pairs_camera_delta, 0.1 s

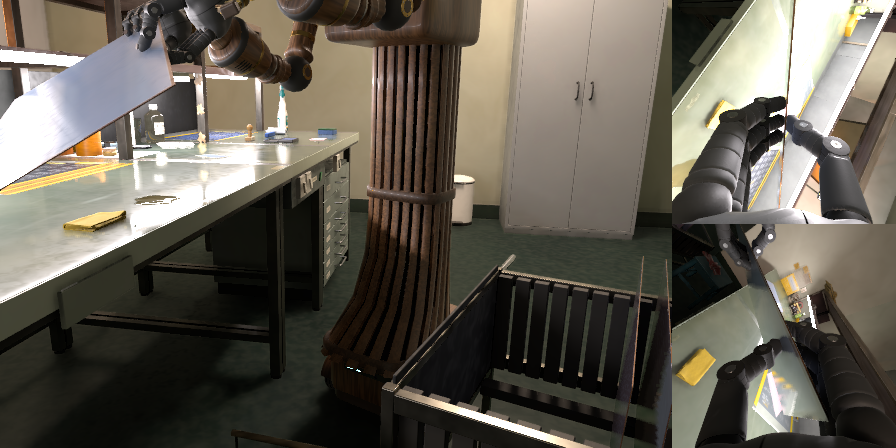R -366 -364 997, -26 38 -89, -37 -89 -28, 0, tips 0 -10 145, 23 3 146, 0 4 145, -23 4 145. L -285 -269 814, -73 64 -25, -44 -71 -55, 0, tips 0 8 144, 23 -6 146, 0 -6 146, -23 -6 146. Camera 1045, 1 -97 -24

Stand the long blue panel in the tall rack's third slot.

R: position x=+11 y=-2 z=+1 rotation rx=+0.0 ry=+1.4 rz=-7.4 thumb thumb_x=+0 thumb_y=+27 thumb_z=-16 index index_x=+0 index_y=-10 index_z=-5 middle middle_x=+0 middle_y=-11 middle_z=-5 ring ring_x=+0 ring_y=-13 ring_z=-7 | L: position x=+17 y=-8 z=+0 rotation rx=+1.5 ry=+2.0 rz=-7.8 thumb thumb_x=+0 thumb_y=-24 thumb_z=-15 index index_x=+0 index_y=+13 index_z=-6 middle middle_x=+0 middle_y=+12 middle_z=-6 ring ring_x=+0 ring_y=+12 ring_z=-6
